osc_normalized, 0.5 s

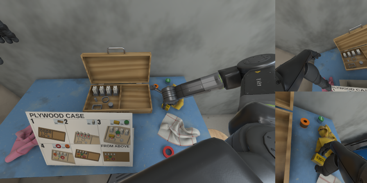R 357 -351 32, -7 10 -99, 51 -85 -12, 41, tips 15 19 124, 23 75 125, 7 75 126, -10 40 66, -21 39 60. L 456 195 496, 0 0 -100, -100 0 0, 96, tips 15 12 123, 21 -106 124, 4 -106 125, -13 -107 122, -28 -104 102. Base. Head -22 50. Camera 69 -30 648, 59 -24 -77, -37 -93 0

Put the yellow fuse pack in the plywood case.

[0.000, 0.000, 0.000, 0.000, 0.000, 0.000, 0.51, 0.001, 0.046, 0.000, 0.000, -0.048, -0.003, 0.000, -0.066, 0.000, 0.000, 0.000, 0.000, 0.000, 0.000, 0.000, 0.000, 0.000, 0.000, 0.000, 0.000, 0.000, -1.00, 0.000, 0.000, 0.000, 0.000, 0.000, 0.000, 0.000, 0.000, 0.000, 0.000, 0.000, 0.000, 0.000, 0.000, 0.000, 0.000, 0.000, 0.000, 0.000, 0.000]
